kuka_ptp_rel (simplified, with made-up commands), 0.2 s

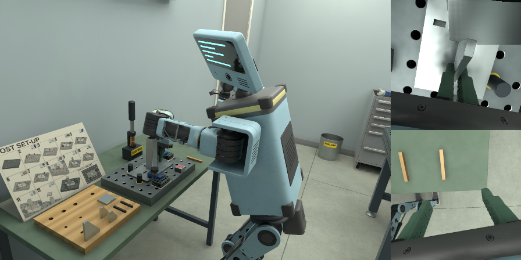R joints 109 95 -75 128 95 -93 27, 343 -435 205, 14 2 -99, 13 -99 0, 79. L joints 111 -3 -108 69 91 -88 161, 500 -15 50, 1 26 -97, 100 -3 0, 8. Torso joints 456. Base. Camera -216 1086 719, 40 -85 -35, -89 -45 6

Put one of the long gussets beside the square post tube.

R: PTP_REL {A1 -0.01, A2 -0.08, A3 0.00, A4 -0.07, A5 -0.02, A6 -0.02, A7 0.01}
L: PTP_REL {A1 -0.26, A2 -0.10, A3 -0.09, A4 -0.29, A5 -0.16, A6 0.14, A7 -0.13}
L: GRIP(0.3)
